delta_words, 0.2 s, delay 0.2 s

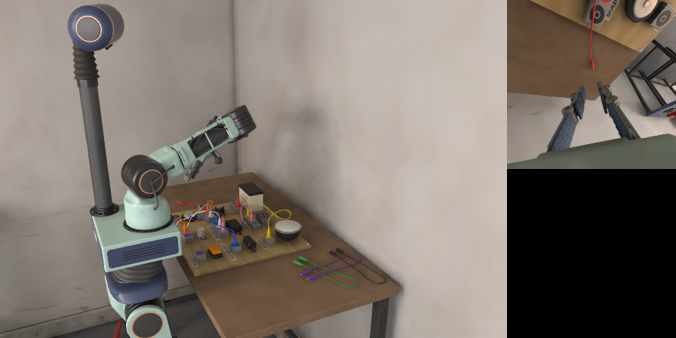R -278 731 1903, -49 84 25, -46 0 -89, 28. Base. Camera 873, 0 35 94, 100 1 0

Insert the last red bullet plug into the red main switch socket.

R left 34 down 68 away 10 tipaway 4 cw 4 tipleft 7 B500500500
